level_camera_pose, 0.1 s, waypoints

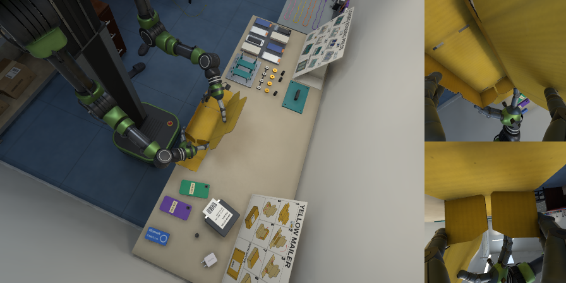R -4 981 406, 36 44 82, -91 -1 41, 126, tips 0 -88 138, 12 72 146, -12 74 145. L 78 900 508, 0 91 -42, 51 -36 -78, 126, tips 0 90 135, 12 -90 136, -12 -90 135. Base. Camera 1887, 7 93 36, 100 -8 0
R499745351536544582409499541126t500500500i500500500m500500500 L520725377500591458551464422126t500500500i500500500m500500500 B500500500

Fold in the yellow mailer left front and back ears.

R499746352536544582408499540126t500511505i500491503m500492503 L524726375500591458552464422126t500501500m500499500
